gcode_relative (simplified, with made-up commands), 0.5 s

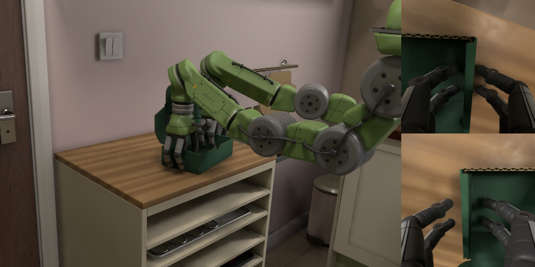R 606 -136 907, -1 -7 -100, 4 100 -7, 45, tips 19 -30 146, 18 31 146, -18 31 147, -18 -31 147. L 617 62 894, 1 0 -100, 4 100 0, 26, tips 18 21 147, 18 -21 146, -18 -21 146, -18 21 146. Base. Camera 73 1050 1327, 42 -86 -29, -89 -45 5

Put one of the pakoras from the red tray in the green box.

T1 G91 G1 X-0.2 Y0.7 Z11.6 A0.0 B0.0 C0.0 S45.7
T2 G91 G1 X0.1 Y-0.1 Z11.3 A0.0 B0.0 C0.0 S27.8
T2 M100 (thumb) 0.0 1.1 -0.5
